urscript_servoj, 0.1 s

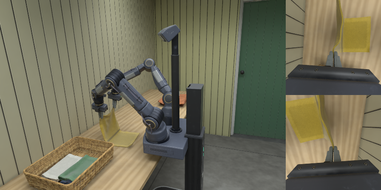R joints 0 37 21 88 -41 60 -53, 542 -132 1038, 17 0 -99, 99 0 17, 2. L joints -4 36 14 90 -20 49 -66, 537 79 1029, 15 -26 -95, -99 0 -16, 3. Torso joints 570. Base. Camera -350 1312 1612, 38 -88 -28, -92 -38 -5
servoj([-0.0009, 0.6416, 0.3715, 1.5333, -0.7111, 1.0558, -0.9246]) # right
rq_move(249) # right
servoj([-0.0623, 0.6353, 0.2406, 1.5679, -0.3493, 0.8485, -1.1517]) # left
rq_move(248) # left
set_torso([0.570])
set_base([0.000, 0.000, 0.0000])

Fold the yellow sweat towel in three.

servoj([0.0042, 0.7215, 0.3512, 1.4698, -0.7350, 1.0256, -0.9384]) # right
rq_move(255) # right
servoj([-0.0513, 0.7161, 0.2290, 1.5042, -0.3646, 0.8231, -1.1725]) # left
rq_move(247) # left
set_base([0.000, 0.000, 0.0001])
